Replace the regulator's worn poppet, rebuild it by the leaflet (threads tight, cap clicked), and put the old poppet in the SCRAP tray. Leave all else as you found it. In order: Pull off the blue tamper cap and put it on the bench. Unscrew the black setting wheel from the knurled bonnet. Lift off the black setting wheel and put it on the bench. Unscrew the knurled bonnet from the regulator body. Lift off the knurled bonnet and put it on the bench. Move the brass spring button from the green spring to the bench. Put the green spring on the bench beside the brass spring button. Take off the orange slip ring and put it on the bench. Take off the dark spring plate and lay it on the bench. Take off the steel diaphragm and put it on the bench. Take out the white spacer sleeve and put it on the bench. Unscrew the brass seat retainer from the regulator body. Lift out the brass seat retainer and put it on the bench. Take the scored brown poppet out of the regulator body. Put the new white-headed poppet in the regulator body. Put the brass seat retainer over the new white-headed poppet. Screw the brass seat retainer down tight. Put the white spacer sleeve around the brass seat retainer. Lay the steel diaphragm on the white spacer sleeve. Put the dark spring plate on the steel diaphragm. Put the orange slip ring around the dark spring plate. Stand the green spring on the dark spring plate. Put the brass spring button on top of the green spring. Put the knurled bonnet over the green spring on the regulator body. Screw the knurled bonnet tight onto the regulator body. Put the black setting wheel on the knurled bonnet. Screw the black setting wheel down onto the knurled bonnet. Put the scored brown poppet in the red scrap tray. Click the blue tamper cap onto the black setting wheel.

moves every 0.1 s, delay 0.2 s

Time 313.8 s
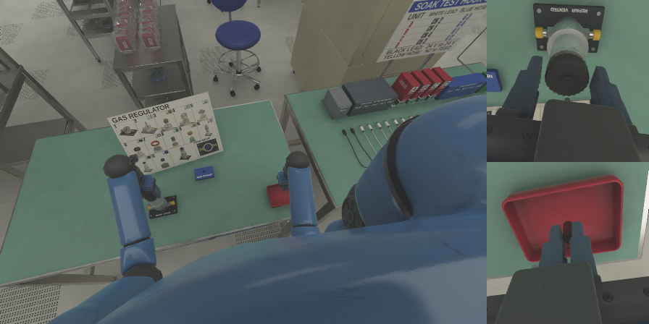C561 R547714338500600500597500523011e547651258 L413692321500600500401500488054e439649247

L500499499500500500460
L500499499500500500460
hold
hold
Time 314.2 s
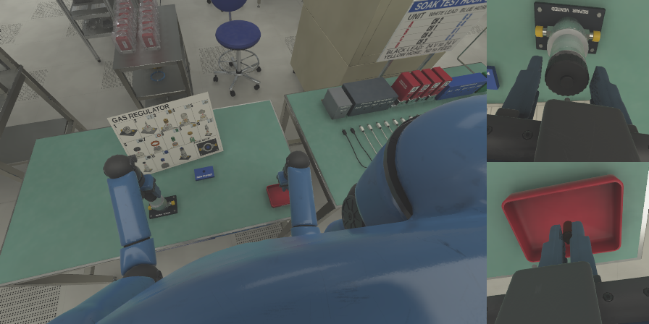C561 R547714338500600500597500523011e547651258 L413692321500600500401500487054e439649247

L500500500500500500460
L500500500500504500490
L500500500500523500490
L500500500500544500490
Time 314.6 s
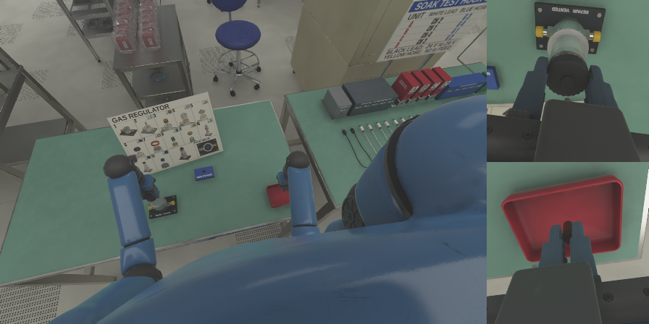C561 R547714338500600500597500523011e547651258 L413692321500600500400500495042e439649247

L500500500500553500500
L500500500500554500500
L500500500500555500500
L500500500500555500500
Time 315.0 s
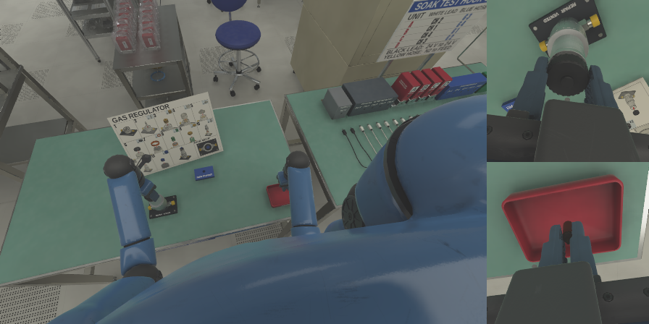C561 R547714338500600500597500523011e547651259 L413692321500600500420500559042e439649247

L500500500500554500500
L500500500500554500500
L500501500500555500500
L500501500500555500500
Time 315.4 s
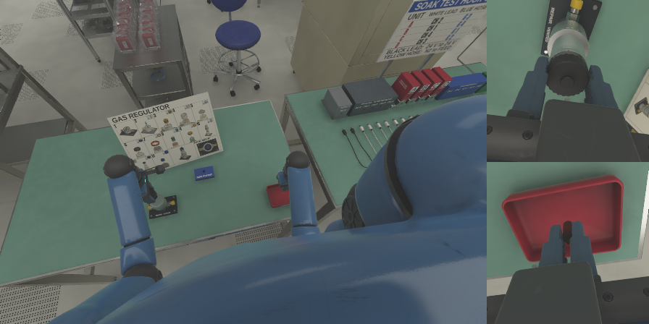C561 R547714338500600500597500523011e547651259 L413692321500600500490500600042e439649247

L500501500500554500500
L500501500500554500500
L500501500500555500500
L500501500500555500500
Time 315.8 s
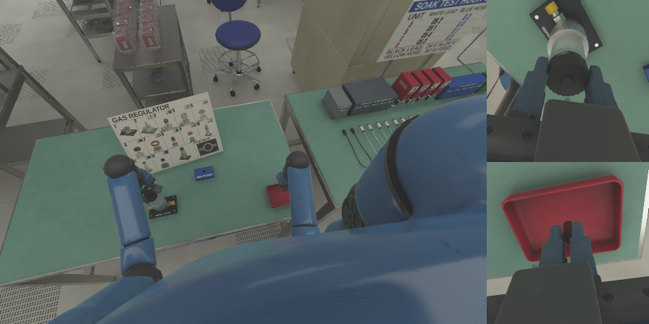C561 R547714338500600500597500523011e547651259 L413692321500600500567500574042e439649247

L500501500500554500500
L500501500500554500500
L500501500500555500500
L500501500500555500500
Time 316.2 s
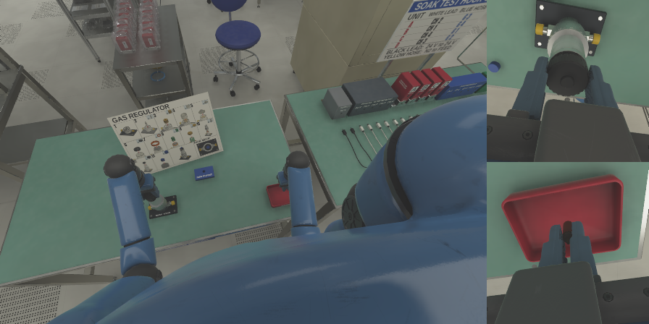C561 R547714338500600500597500523011e547651259 L413692321500600500599500490042e439649247

L500501500500554500500
L500501500500554500500
L500501500500555500500
L500501500500555500500
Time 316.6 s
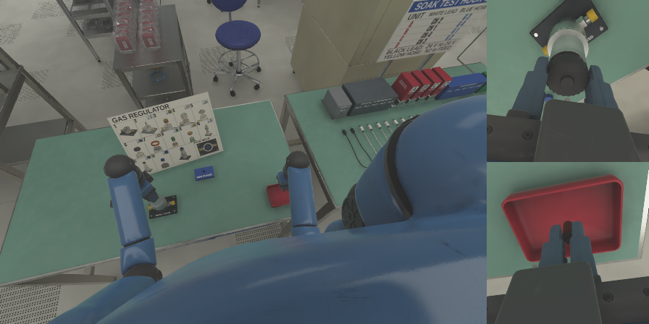C561 R547714338500600500597500523011e547651259 L413692321500600500567500426042e439649247

L500501500500554500500
L500501500500554500500
L500501500500555500500
L500501500500555500500
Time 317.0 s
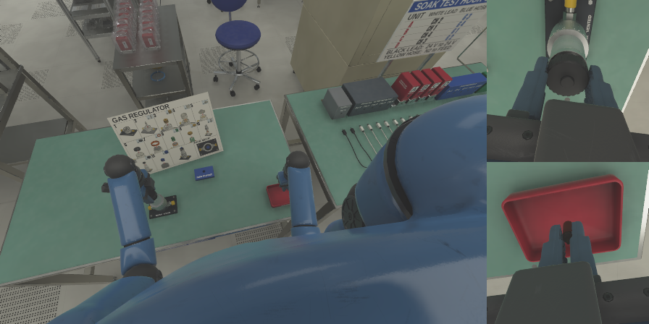C561 R547714338500600500597500523011e547651259 L413692321500600500480500402042e439649247

L500501500500554500500
L500501500500551500500
L500501500500532500500
hold
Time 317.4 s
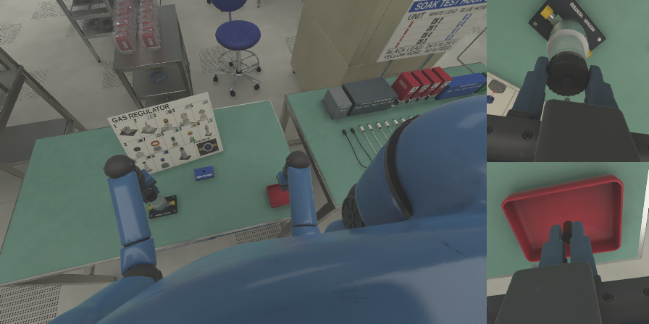C561 R547714338500600500597500523011e547651259 L413692321500600500421500439042e439649247

hold
L500501500500500500500
hold
L500501500500500500511
hold
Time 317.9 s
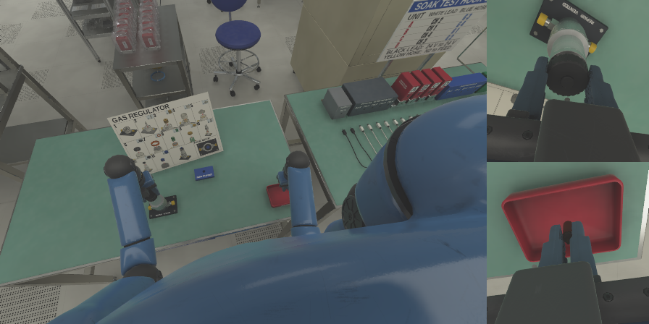C561 R547714338500600500597500523011e547651259 L413692321500600500415500447042e439649247

hold
hold
hold
hold
L500500500500495500500
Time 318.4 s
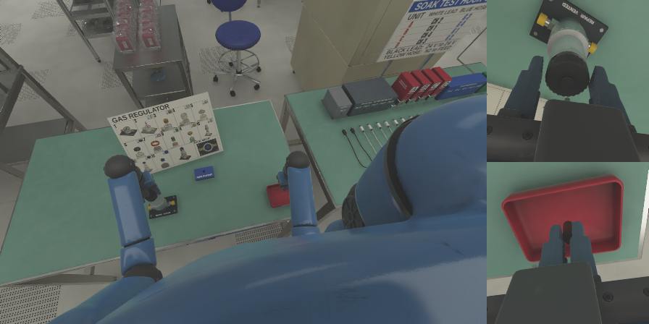C561 R547714338500600500597500523011e547651258 L413693321500600500415500447053e439649247

L500499500500476500500
L500499500500456500500
L500500500500448500500
L500500500500446500500
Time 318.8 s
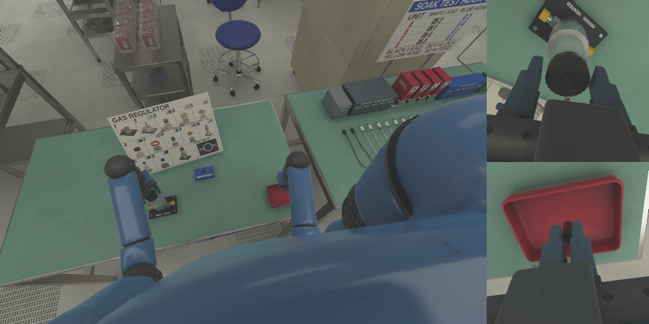C561 R547714338500600500597500523011e547651259 L413693321500600500448500415053e439649247

L500499500500446500500
L500499500500446500500
L500500499500445500500
L500500499500445500500
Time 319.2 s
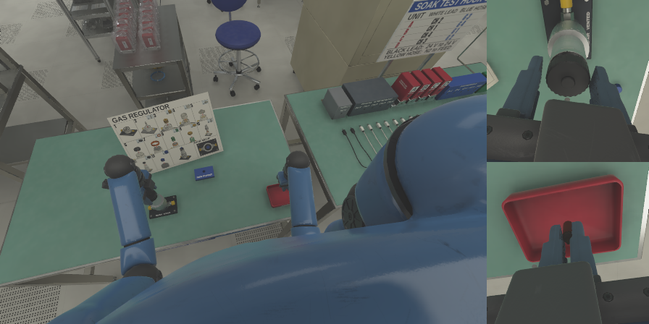C561 R547714338500600500597500523011e547651258 L413693321500600500527500404053e439649247

L500500500500446500500
L500500500500446500500
L500500500500446500500
L500500500500446500500
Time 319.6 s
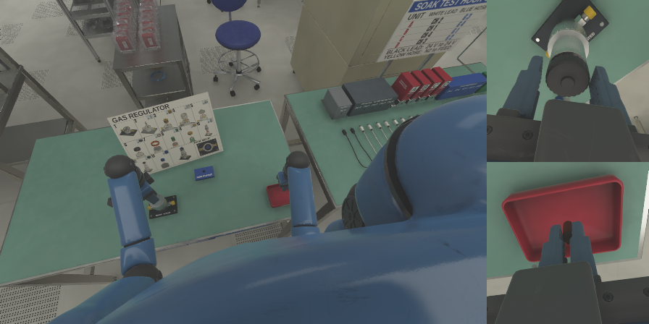C561 R547714338500600500597500523011e547651258 L413693321500600500585500447053e439649247

L500499500500445500500
L500499500500445500500
L500500500500446500500
L500500500500446499500
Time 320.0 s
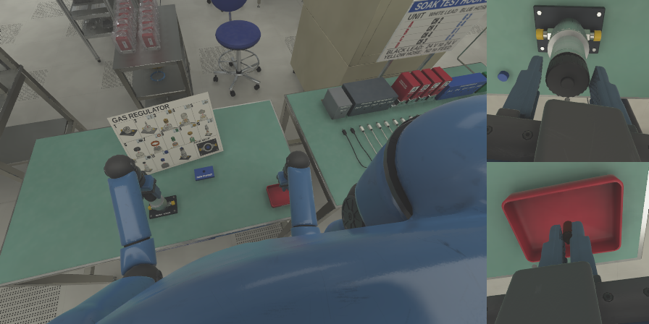C561 R547714338500600500597500523011e547651258 L413693321500600500596500527053e439649247

L500499500500445500500
L500499499500445500500
L500500500501446500500
L500500500500446500500
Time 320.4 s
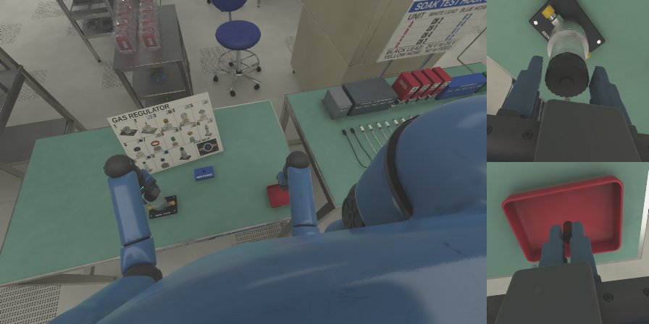C561 R547714338500600500597500523011e547651258 L413692321500600500544500590053e439649247

L501500500500446500500
L500500500500446500500
L500500499500445500500
L500499500500445500500
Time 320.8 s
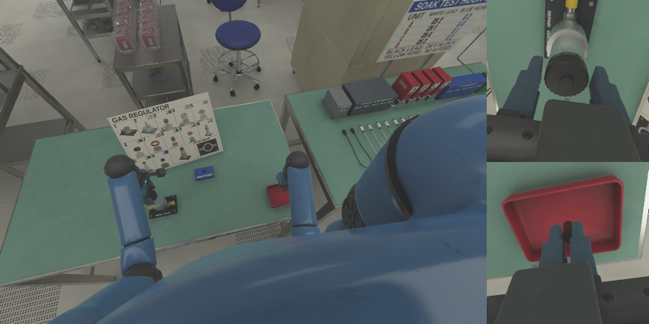C561 R547714338500600500597500523011e547651258 L413693321500600500464500593053e439649247

L500499500500446500500
L500500500500446500500
L500500500500446500500
L500500500500450500500
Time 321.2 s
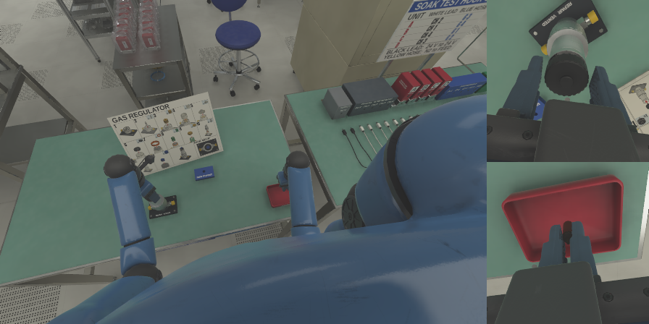C561 R547714338500600500597500523011e547651258 L413693321500600500407500536053e439649247

L500499500500469500500
L500500499500489500500
hold
L500500500500500500460
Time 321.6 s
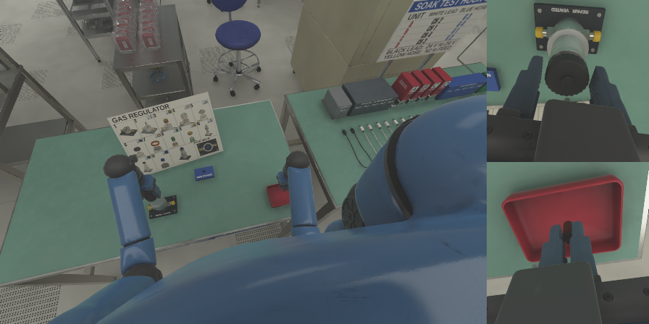C561 R547714338500600500597500523011e547651258 L413693321500600500401500487053e439649247

L500499500500500500460
L500499500500500500460
hold
hold
L500500500500500500460
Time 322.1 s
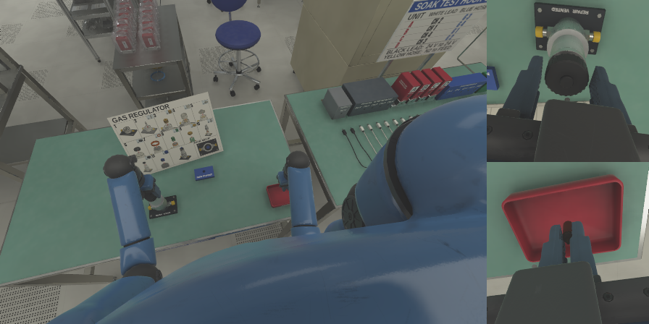C561 R547714338500600500597500523011e547651258 L413692321500600500401500487047e439649247

L500500500500504500490
L500500500500523500490
L500500500500543500490
L500500500500552500500
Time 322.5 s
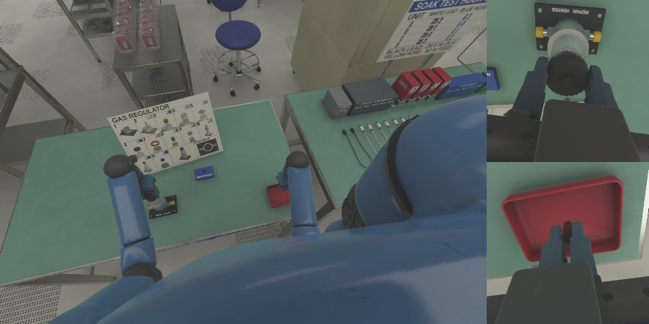C561 R547714338500600500597500523011e547651259 L413692321500600500400500503042e439649247

L500500500500554500500
L500500500501554500500
L499500500501554500500
L499500500500554500500
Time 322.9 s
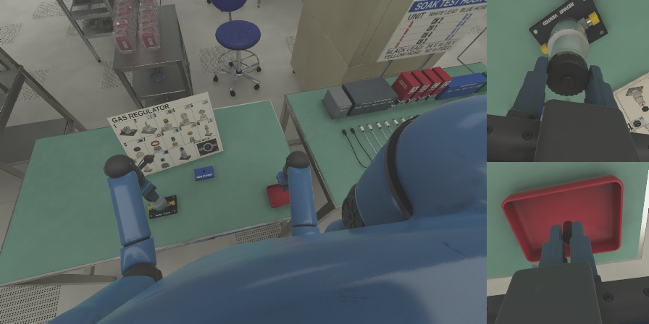C561 R547714338500600500597500523011e547651258 L413692321500600500426500567042e439649247

L499500500500553500500
L499500500501553500500
L499501500500554500500
L499501500500554500500
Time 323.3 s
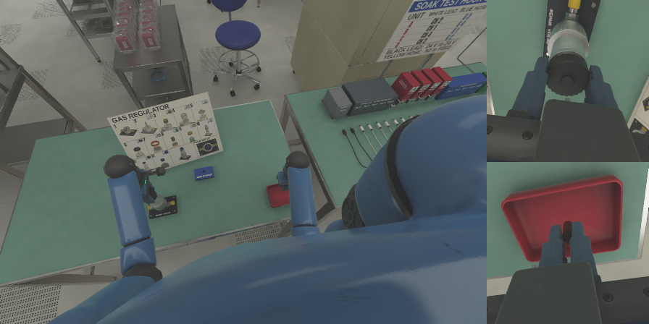C561 R547714338500600500597501523011e546651259 L413692321500600500498500600042e439649247

L499501500501553500500
L499501500500553500500
L500501501500554500500
L500501501500554500500
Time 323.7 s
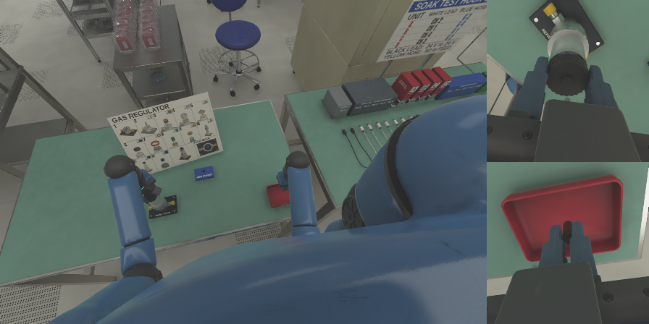C561 R547714338500600500597501523011e546651259 L413693321500600500572500570042e439649247

L500501501500554500500
L500501500500553500500
L500501500500554500500
L500501501500554500500
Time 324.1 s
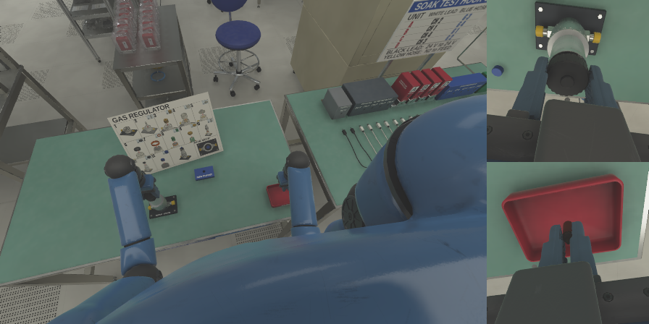C561 R547714338500600500597500523011e547651259 L413693321500600500600500495042e439649247

L500501501500551500500
L500501500500533500500
L499501500500515500500
hold
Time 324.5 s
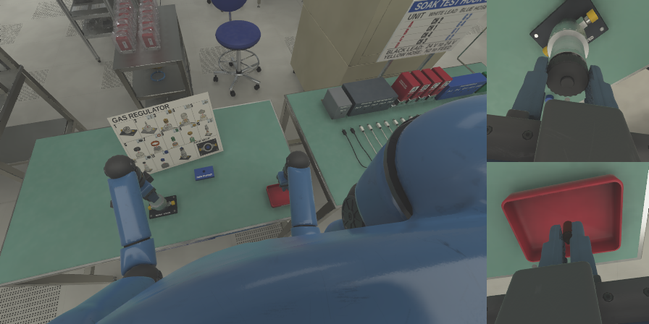C561 R547714338500600500597501523011e546651259 L413693321500600500570500429043e439649247

hold
L500500500500500500500
hold
hold
hold
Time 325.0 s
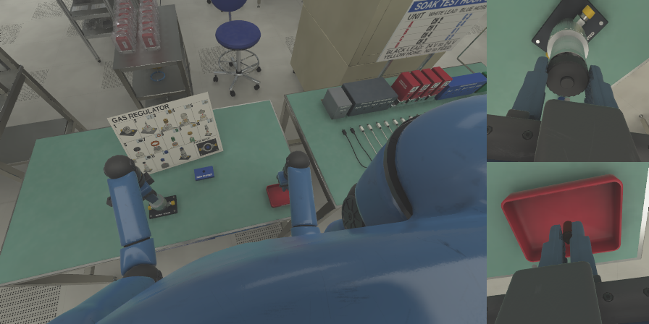C561 R547714338500600500597500523011e547651259 L413693321500600500569500428042e439649247

L500500500500500500513
hold
hold
hold
hold
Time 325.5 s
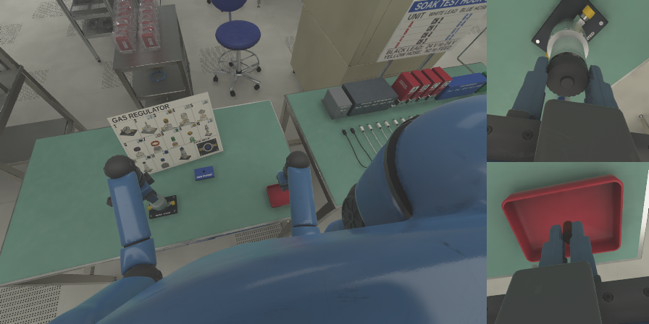C561 R547714338500600500597500523011e547651259 L413693321500600500569500428051e439649247

L500495500500499500500
L500490500500497500500
L499485499500494500500
L498481498500491500479
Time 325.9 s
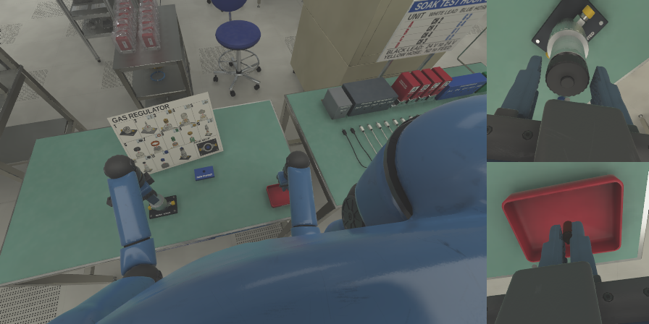C561 R547714338500600500597500523011e547651258 L413691321500600500570500428055e439648247

L494485493500487500500
L488492486500484500500
L481500479500484500500
L477506474500484500500
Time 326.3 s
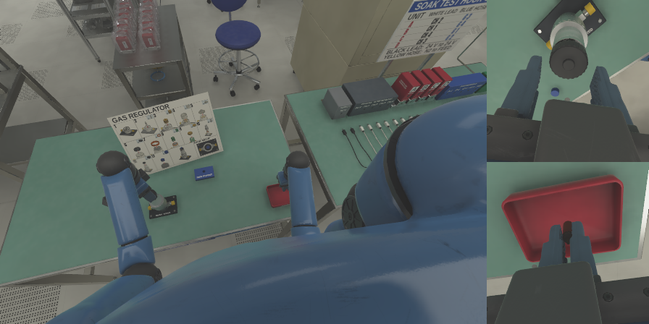C561 R547714338500600500597501523011e547651258 L411685319500600500581500441055e439649246

L475514471500483500500
L475522471499483500500
L475528472499484500500
L475531471500484500500
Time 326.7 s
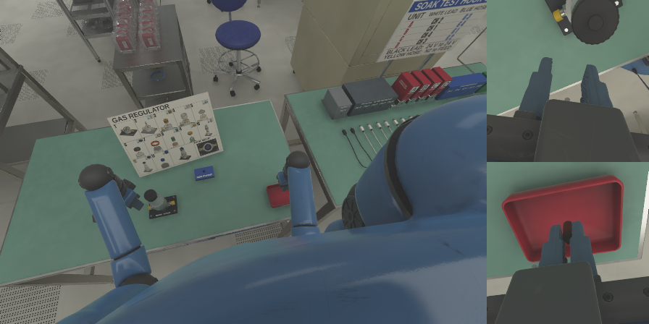C561 R547714338500600500597500523011e547651259 L399691306501600500594500466034e439650239

L476532471500483501500
L476532472500483501500
L479532475500484501500
L483531480500484501500
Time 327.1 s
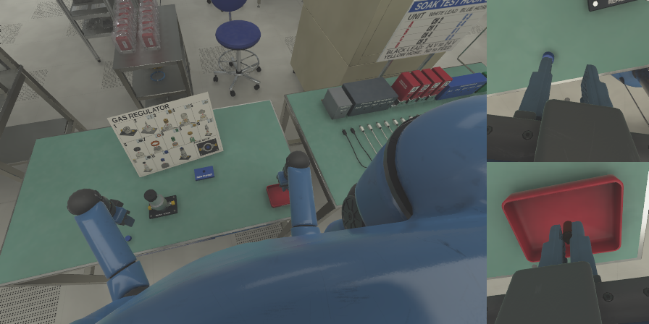C561 R547714338500600500597501523011e547651258 L390703295501600500599499488034e441651233

L490530488499484500500
L496528496500486500500
L499521500500489501500
L500513500500492501500
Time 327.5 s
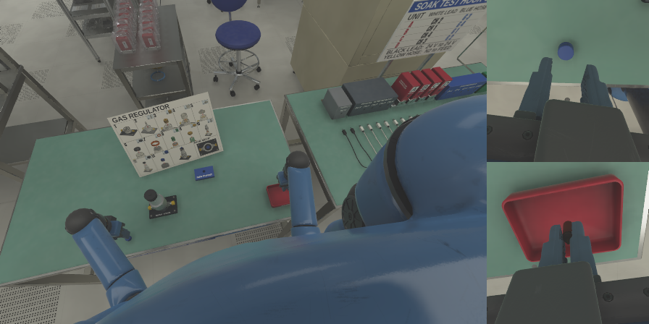C561 R547714338500600500597500523011e547651259 L384717287501600500599499513034e440651232

L500506500
L500501500500499500500
L500499500
hold
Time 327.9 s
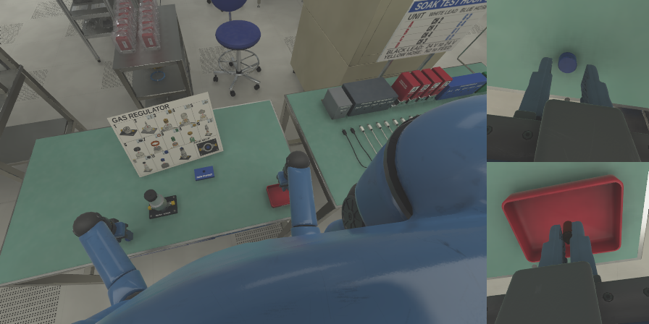C561 R547714338500600500597500523011e547651258 L383722287500600500597500522034e440651232

L500500500
L500505500
L500512500
L500513500
